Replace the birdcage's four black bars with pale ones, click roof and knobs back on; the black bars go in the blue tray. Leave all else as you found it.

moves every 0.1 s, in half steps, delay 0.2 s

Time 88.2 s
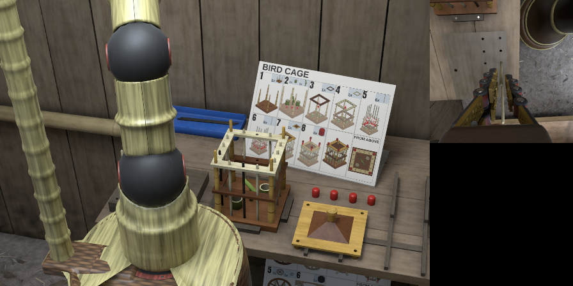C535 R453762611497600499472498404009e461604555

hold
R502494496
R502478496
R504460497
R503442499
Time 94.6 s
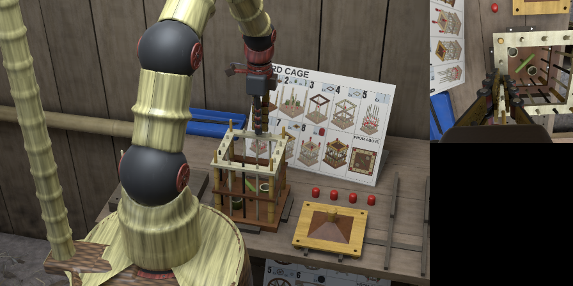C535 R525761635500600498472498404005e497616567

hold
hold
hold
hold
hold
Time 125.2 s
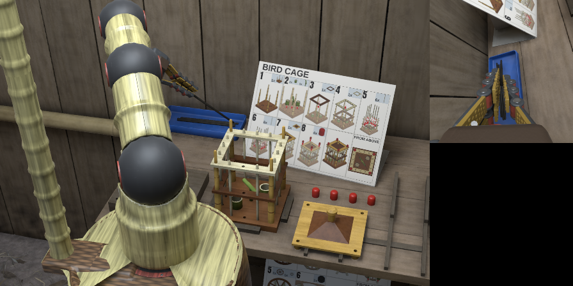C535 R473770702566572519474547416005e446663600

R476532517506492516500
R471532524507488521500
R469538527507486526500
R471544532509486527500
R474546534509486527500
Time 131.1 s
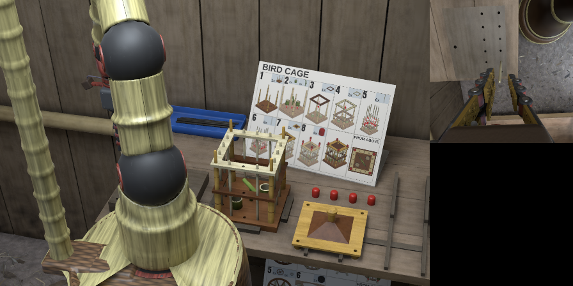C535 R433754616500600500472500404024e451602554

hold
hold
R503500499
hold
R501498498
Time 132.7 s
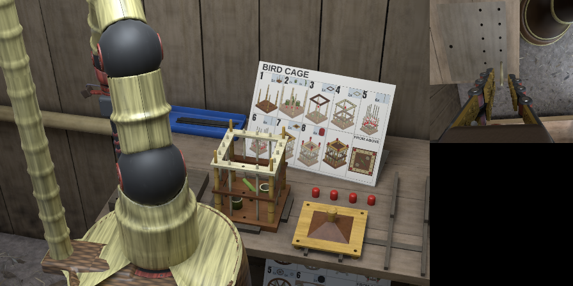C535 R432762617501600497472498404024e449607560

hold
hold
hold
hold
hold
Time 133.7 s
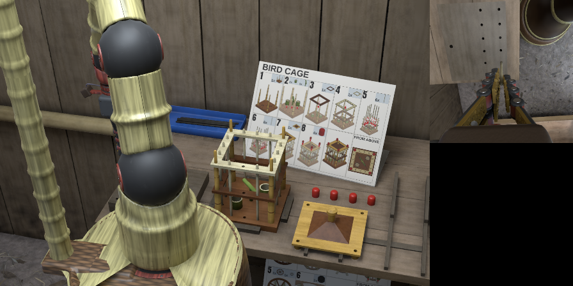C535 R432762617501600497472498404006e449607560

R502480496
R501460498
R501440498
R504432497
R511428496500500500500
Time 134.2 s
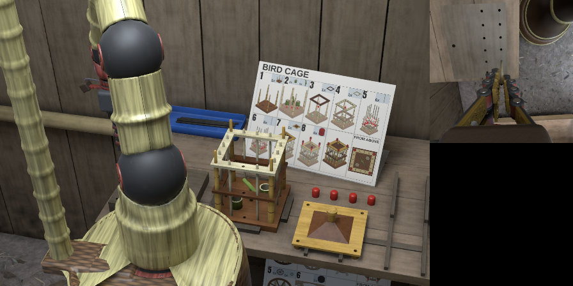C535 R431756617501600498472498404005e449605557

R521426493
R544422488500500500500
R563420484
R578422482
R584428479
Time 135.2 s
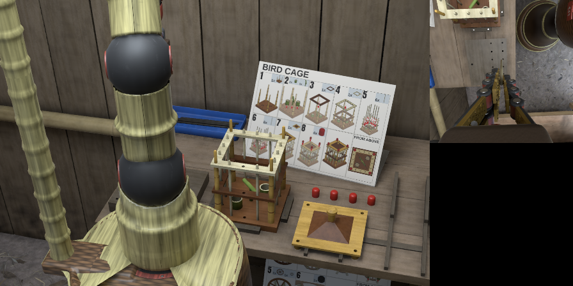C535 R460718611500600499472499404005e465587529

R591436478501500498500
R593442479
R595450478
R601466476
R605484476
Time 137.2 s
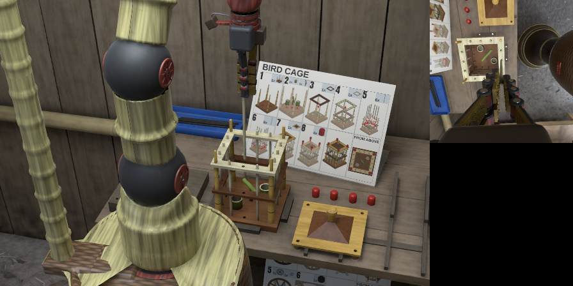C535 R515709599500600500472500404005e478584517

R500518496
R500516496
R499514497
R501506498
R501500498
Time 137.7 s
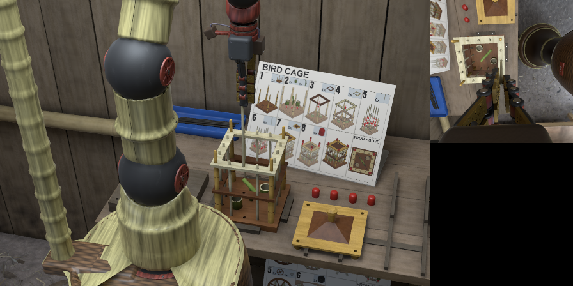C535 R514714599500600500472500404005e479585520

hold
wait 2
R501518498
R501542498
R501566498
R501578498
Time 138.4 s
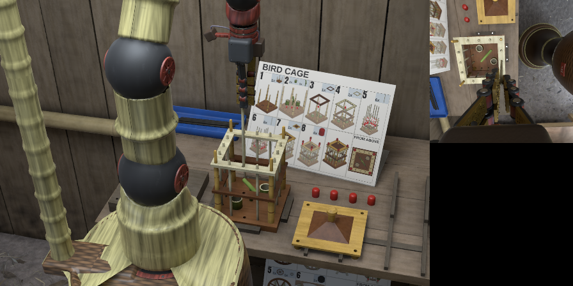C535 R514717599500600500472500404005e479585522

R500584496
R500584496
R500584496502500501500
R500584496
R500582496
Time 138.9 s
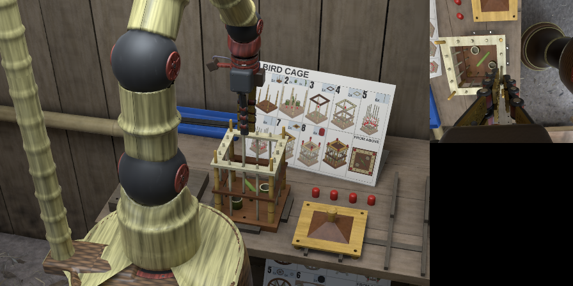C535 R514738599500600499472499404005e485592534

R499574497
R499556497
R499536497501500498512
R500518496
R499516497
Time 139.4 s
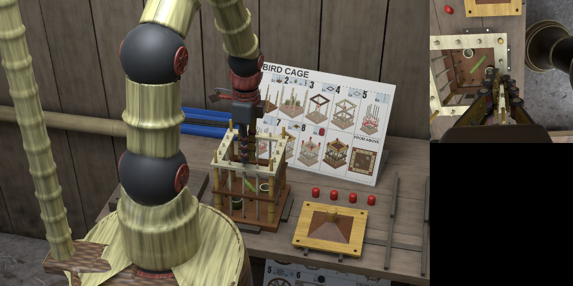C535 R514759599499600499472499404006e491601547

hold
R501506498
hold
hold
hold
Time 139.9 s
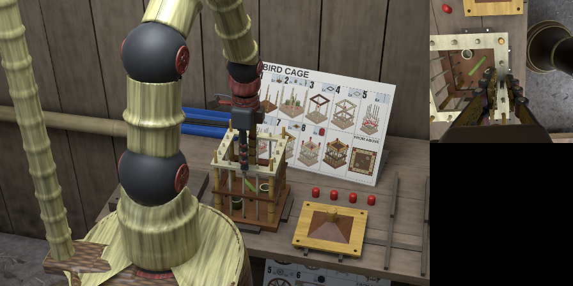C535 R514762599499600499472499404018e492603549

hold
hold
hold
hold
hold
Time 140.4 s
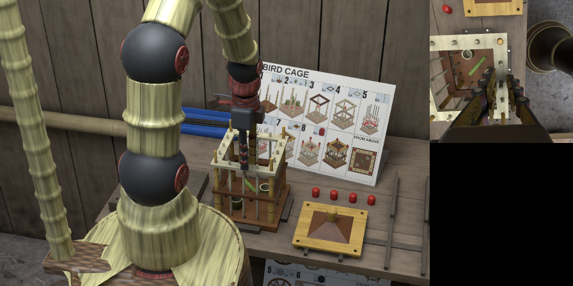C535 R514762599500600500472499404018e492603549

R499496497
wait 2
R499482497500500500528
R501466498500498500500
R505456498500488500500
R512456495500478500500
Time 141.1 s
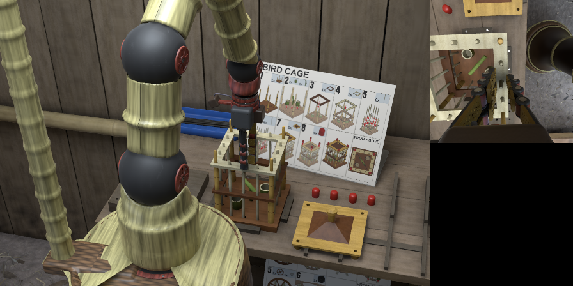C535 R514761599500600499472499404018e491602548

R526452493502470501500
R542454487499466502500
R556462485499464502500
R562474486500464500500
R565486485500464500500
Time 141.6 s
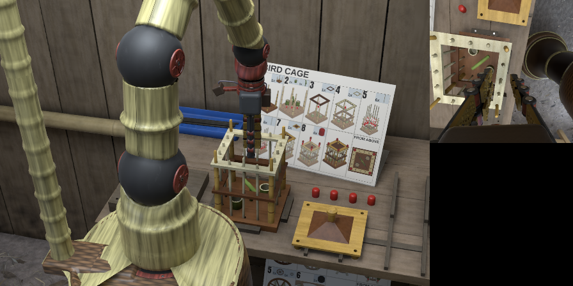C535 R519749597499600500493500400037e491597540

R566496483498464499500
R564504482499464497500
R563512484501464498500
R559522484500464500500
R552528485501466498500
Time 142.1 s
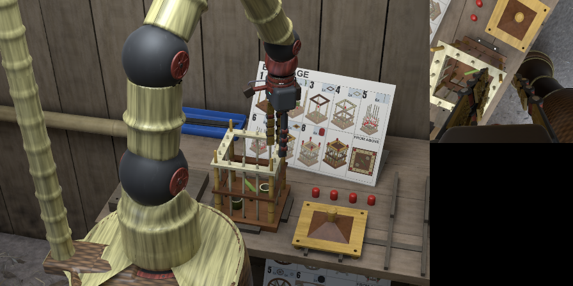C535 R537746594499600500526500404046e498597538

R541532489501468498500
R533534492501472498500
R529538492501472498500
R527540491501472498500
R527542491501470498500
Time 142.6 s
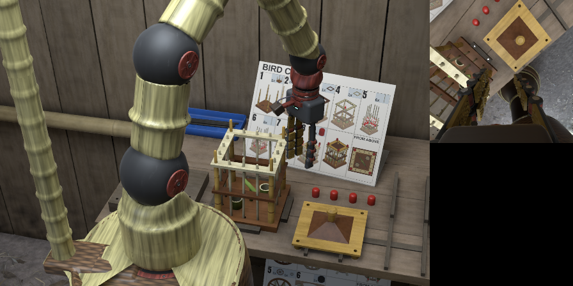C535 R550755591499600500554501416046e508603541

R527546491501470498500
R529550492501468498500
R530552493501466498500
R531552491501464498500
R531552491501464498500
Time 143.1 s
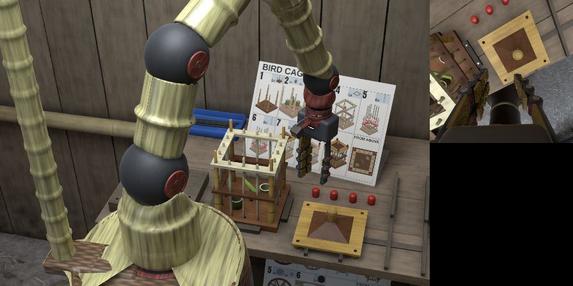C535 R558768589499600500576501435046e517612546

R531552491501464498500
R529552490501466498500
R524540492501472498500
R517526493501480498500
R509510495
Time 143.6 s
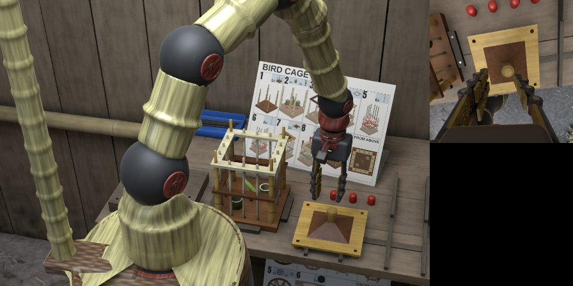C535 R568783587499600500593500463046e528623550

R501502498
R497496501500500500500
hold
hold
hold
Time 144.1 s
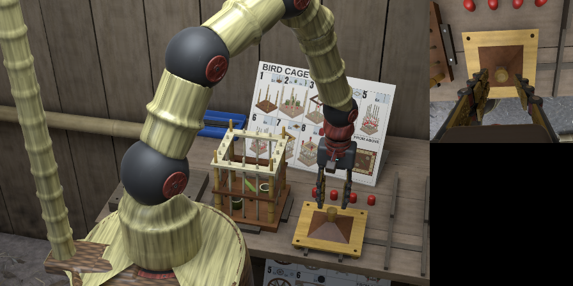C535 R570787586500600500596500472046e531627551

hold
hold
R495496497
hold
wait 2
R499508497
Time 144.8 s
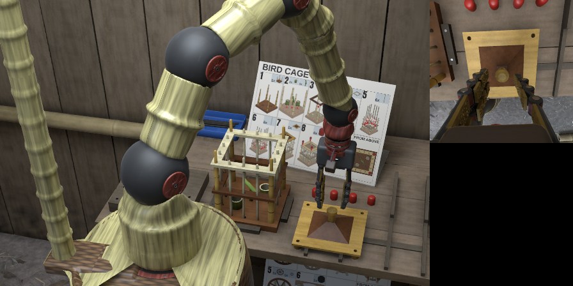C535 R570787586499600500596500472046e531627551

R500520496
R497530496
R498532499
R496530498
R497524496
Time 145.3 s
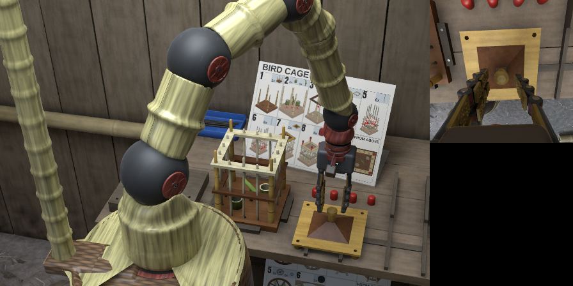C535 R570791586499600500596500472046e532630552

R497512496
hold
hold
R498496499501500498460
R498496499501500498460
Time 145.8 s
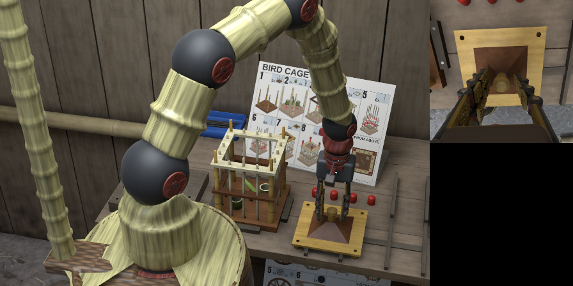C535 R570797585499600500596500472046e534634554

R498496499500500500460
hold
R498496499500500500460
R496496498500500500464
hold
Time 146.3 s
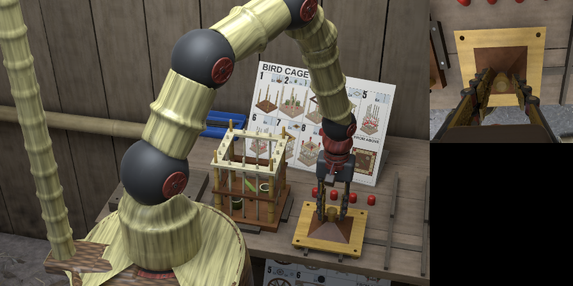C535 R570797586500600500596500472036e534634554

hold
hold
hold
R498494499
R498476499
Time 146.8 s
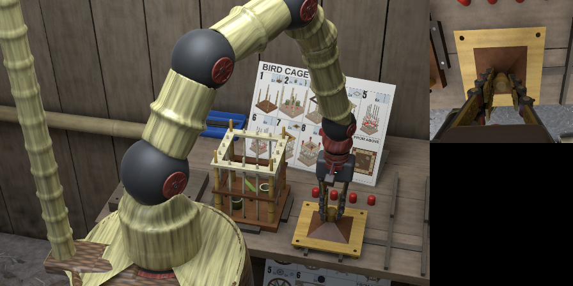C535 R570797585500600500596500472026e534634554

R498452499
R498420499
R496398500
R493388501
R492388503
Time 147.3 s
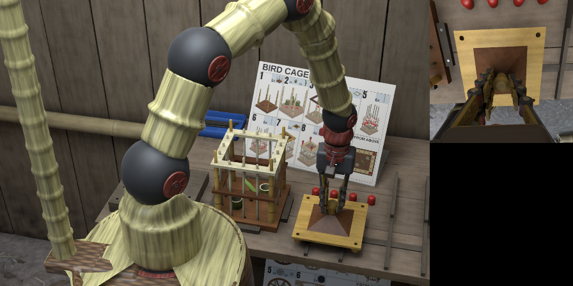C535 R570788586500600500596500472025e531627551

R490390506
R488390507
R482390509
R477392511
R469394518
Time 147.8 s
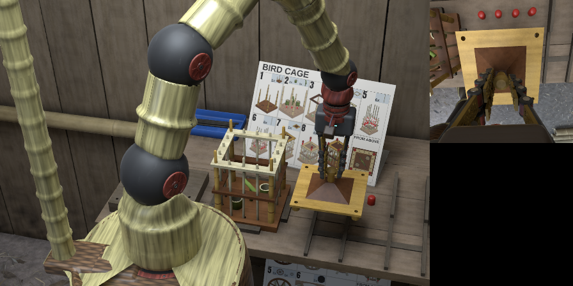C535 R568760587500600500596500472026e518609542

R457402524
R439422533
R423446543
R411472550
R407492555
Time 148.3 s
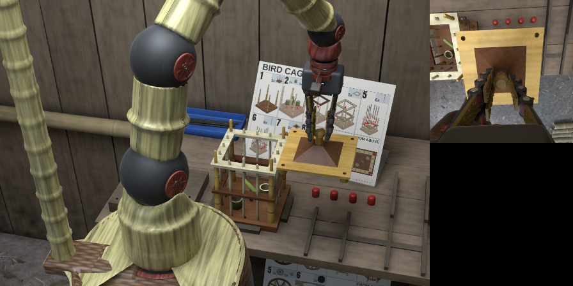C535 R558734592500600500596500472026e504597534

R405504554
R406506552
R407506550
R411506550
R429506541502500501500
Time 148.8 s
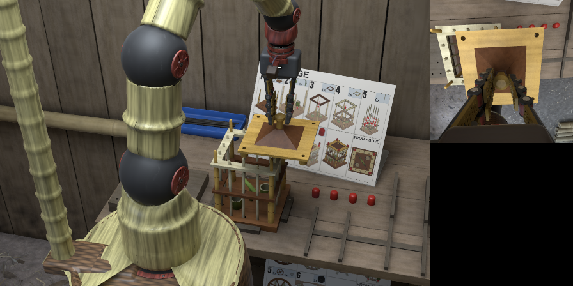C535 R534733607500600499596499472026e493595538

R450504529
R473500514
R492498503
hold
hold
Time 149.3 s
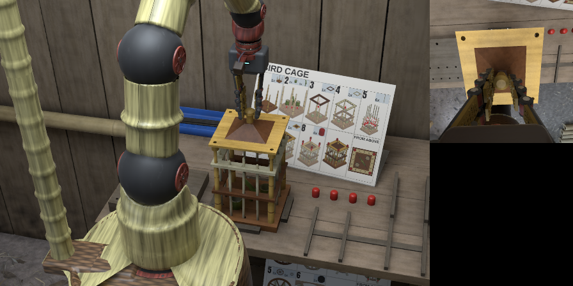C535 R517735617500600500596499472026e487596543

hold
hold
R501496498
hold
hold
R502492496
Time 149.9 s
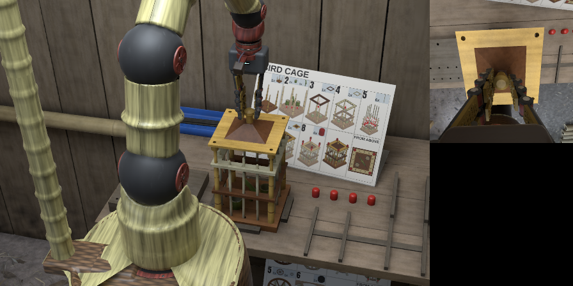C535 R518735617500600500596500472026e487596543

R504490497
R501498498
R501508498
R499514497
R501514498
R499508497
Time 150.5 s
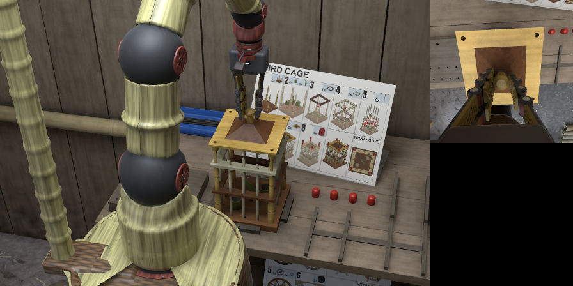C535 R518735617500600500596500472026e488597544

hold
hold
R502496496
hold
hold
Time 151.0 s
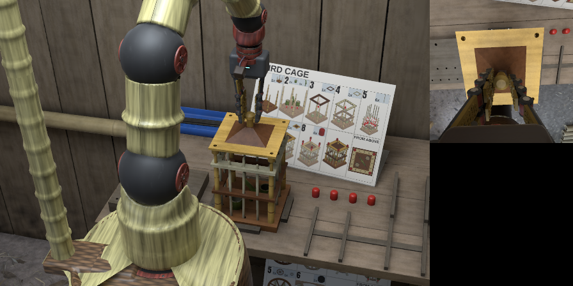C535 R518738617500600500596500472026e488597545

R501508498
R499518497
R499526497
R501526498
R502524496
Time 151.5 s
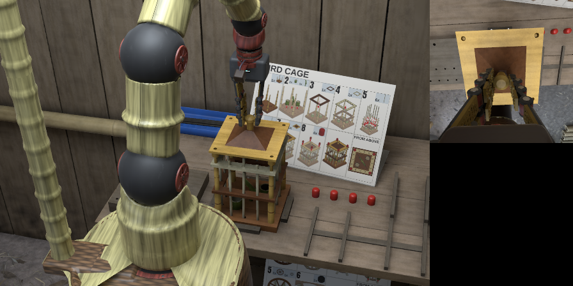C535 R518741617500600500596500472026e489599546

R500522496502500501520
R499518493
R499514493
hold
hold
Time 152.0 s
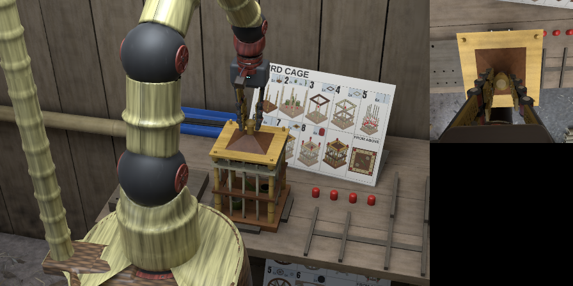C535 R518745617500600501596501472028e490600549

hold
hold
Re505500518
hold
hold
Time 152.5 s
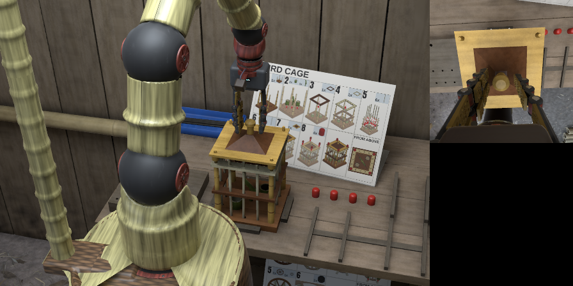C535 R518746617500600501596501472046e490601549

hold
hold
hold
hold
hold
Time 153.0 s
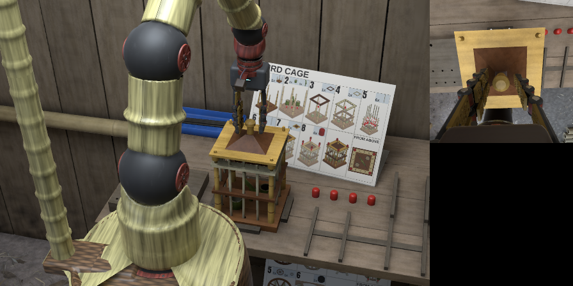C535 R518746617500600500596501472046e490600550

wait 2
R500496496500500500460
R500496496500500500460
R499496497500500500460
R501498498
R501498498500500500460
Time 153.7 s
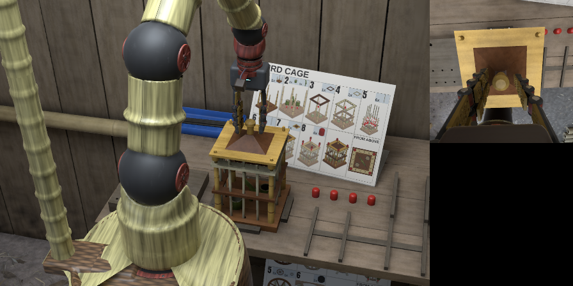C535 R518746617500600500596501472045e490600549

R501498498500500500465
hold
hold
hold
hold
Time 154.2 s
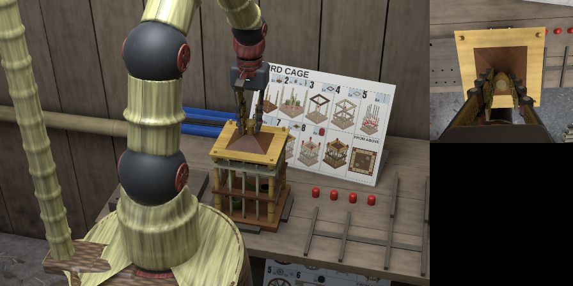C535 R518746617500600500596500472026e490601550

R502492496
R502486496
R501480498
R501472498
R499478497
